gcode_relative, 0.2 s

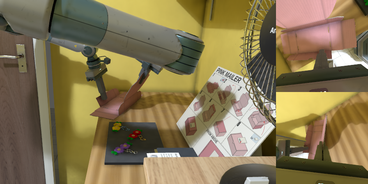R 762 -262 150, 39 47 -79, 7 -87 -48, 2. L 715 -83 44, 21 -18 -96, -98 -9 -19, 0. Base. Camera -208 -675 416, 88 38 -30, 41 -91 5

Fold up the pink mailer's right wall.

T1 G91 G1 X0.0 Y0.0 Z0.0 A0.0 B0.0 C0.0 S0.0
T2 G91 G1 X-5.1 Y-1.7 Z23.8
